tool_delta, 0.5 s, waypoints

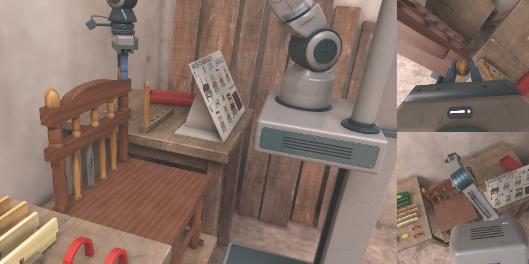R -216 236 1008, 0 100 0, -38 0 93, 31. Base. Camera 1255, 3 38 93, 100 -8 0

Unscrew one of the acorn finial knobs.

R499501500500500364495 B500500500
